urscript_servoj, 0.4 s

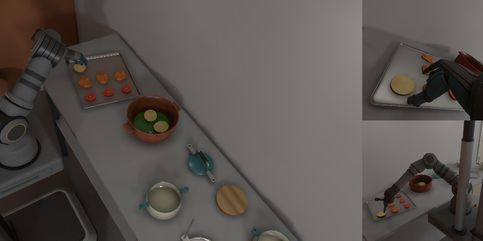R joints -18 51 50 95 92 -70 -34, 433 355 66, 17 24 -96, 81 -58 0, 45, tips 13 0 104, 12 79 105, 5 37 62. Torso joints 576. Base. Camera 51 -738 1082, 46 44 -77, 80 -58 15
servoj([-0.3163, 0.8924, 0.8733, 1.6577, 1.5974, -1.2207, -0.5947])
rq_move(111)
set_thumb([0.013, 0.000, 0.104])
set_index([0.012, 0.079, 0.105])
set_middle([0.005, 0.037, 0.062])
set_torso([0.576])
set_base([0.000, 0.000, 0.0000])

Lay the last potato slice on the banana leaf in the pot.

servoj([-0.4319, 1.0572, 0.8030, 1.4489, 1.5738, -1.2557, -0.5845])
rq_move(110)
set_index([0.012, 0.078, 0.105])
